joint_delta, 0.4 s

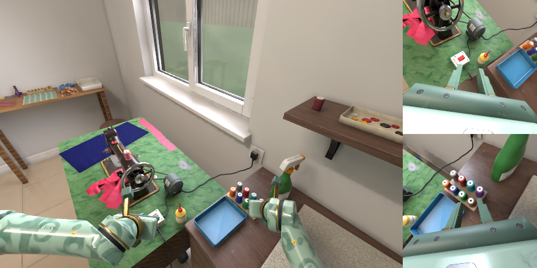R joints 25 -2 -28 85 158 75 -5, 562 -45 904, 64 18 -75, 26 -97 -1, 34. L joints 34 65 -74 136 31 -94 -61, 377 283 946, 66 14 -74, 21 -98 -1, 34. Torso joints 421. Base. Head 18 34. Camera 124 28 1477, 79 26 -56, 31 -95 0

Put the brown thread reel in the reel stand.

R481527495578492561483529 L500500500499500501500529 B500500500 E500501
